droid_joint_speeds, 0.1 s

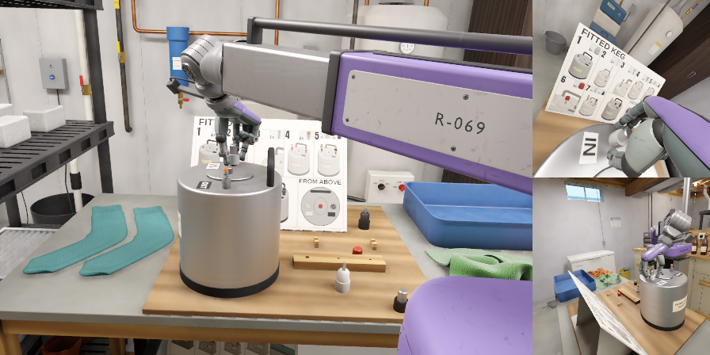R joints -46 93 195 -35 -82 73, 620 457 248, -1 0 -100, 91 -42 -1, 30, tips 14 25 122, 24 70 123, 6 70 123, -8 29 70, -17 31 60. Torso joints 712. Base. Camera -218 324 490, 94 7 -32, 8 -100 3

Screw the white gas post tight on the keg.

[0.30, 0.02, -0.138, 1.05, 1.05, -2.35, 0.69, 0.010, -0.002, 0.000, -0.005, -0.010, 0.006, 0.000, 0.000, 0.000, -0.003, 0.004, 0.011, -0.005, 0.008, 0.018, 0.000, 0.000, 0.000, 0.00]
